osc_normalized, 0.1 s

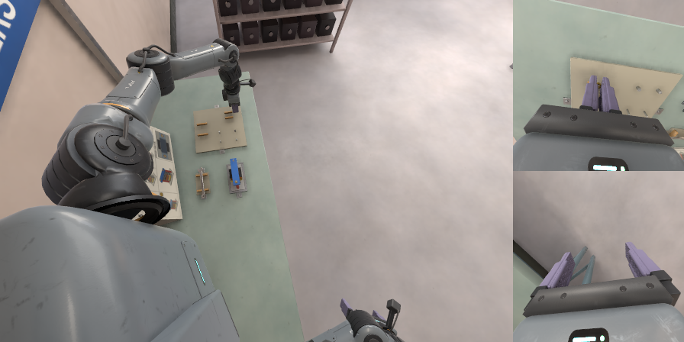R 398 -279 52, 18 15 -97, 68 -73 1, 94. L 388 648 55, 0 0 -100, -34 -94 0, 9. Base. Head 62 69. Camera 186 50 833, 17 32 -93, 88 -47 0

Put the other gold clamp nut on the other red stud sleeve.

[0.000, 0.000, 0.000, 0.000, 0.000, 0.000, -1.00, -0.037, -0.070, 0.039, 0.003, 0.000, 0.295, 0.86, 0.000, 0.000, 0.000, 0.000, 0.000]
